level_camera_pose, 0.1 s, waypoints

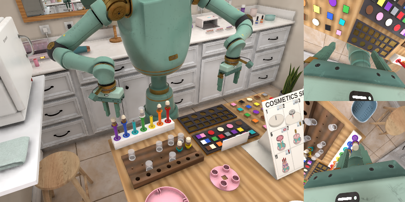R -197 528 714, 0 100 -1, -97 0 25, 35. L 351 542 931, -1 100 0, -83 0 -56, 110. Base. Camera 713, -3 55 83, 100 6 0
R451632428500600499403500525035 L588636483499600500417500444110 B500500500

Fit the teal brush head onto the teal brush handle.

R463625426500600500407500538035 L588636482500600500417500444110
